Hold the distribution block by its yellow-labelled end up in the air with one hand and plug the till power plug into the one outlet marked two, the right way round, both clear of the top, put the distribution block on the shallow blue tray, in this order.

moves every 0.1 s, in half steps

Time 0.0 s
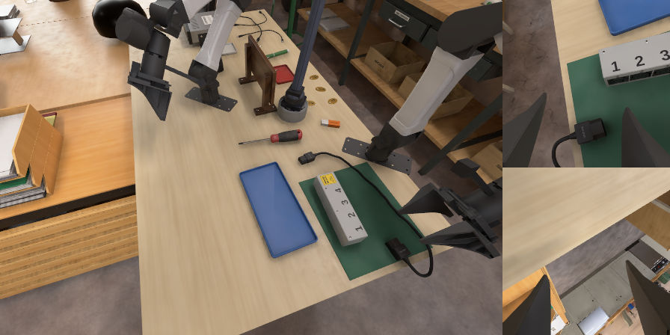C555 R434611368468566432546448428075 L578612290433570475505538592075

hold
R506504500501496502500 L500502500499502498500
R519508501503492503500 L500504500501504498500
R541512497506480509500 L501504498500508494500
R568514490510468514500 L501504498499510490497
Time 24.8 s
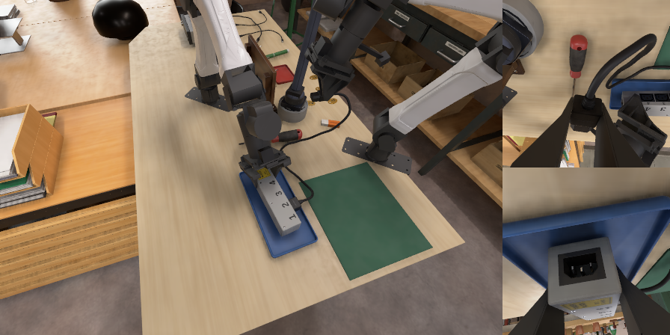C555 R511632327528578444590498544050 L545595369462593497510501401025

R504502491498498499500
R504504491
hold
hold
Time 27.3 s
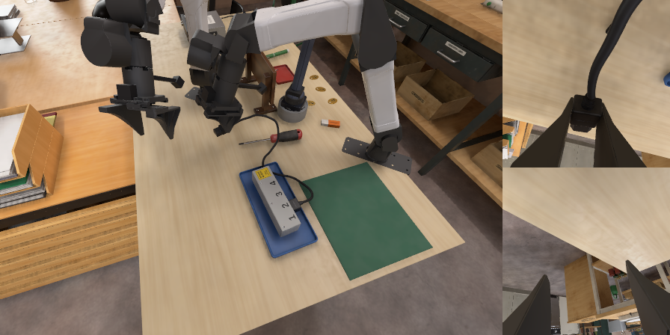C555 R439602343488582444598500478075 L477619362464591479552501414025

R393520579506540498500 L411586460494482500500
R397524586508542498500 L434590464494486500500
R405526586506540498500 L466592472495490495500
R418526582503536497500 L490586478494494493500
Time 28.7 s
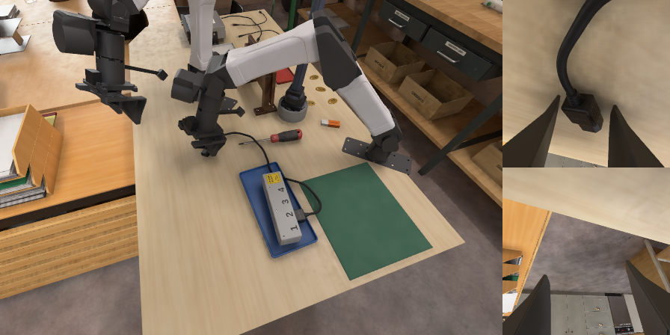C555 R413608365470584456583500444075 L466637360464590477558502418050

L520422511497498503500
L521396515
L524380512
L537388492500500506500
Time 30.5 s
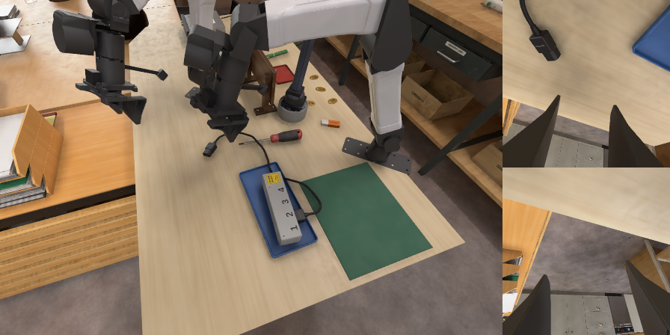C555 R413608365470584456583500444075 L482609349464590476559502419050

done
